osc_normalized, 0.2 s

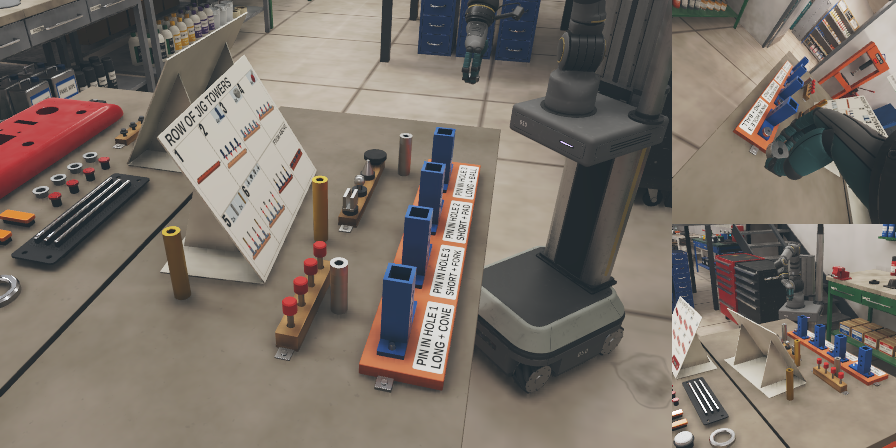R 483 63 1074, 0 1 -100, 81 58 0, 21, tips 14 21 104, 17 56 106, 3 55 105. Base. Camera 1392 1055 1521, -41 -73 -54, -87 49 0

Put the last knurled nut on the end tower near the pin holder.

[-0.002, -0.001, 0.001, 0.000, 0.000, 0.000, 0.83, -0.006, 0.000, 0.000, 0.000, 0.000, 0.000, 0.000, 0.000, 0.000, 0.013, 0.066, -0.016]
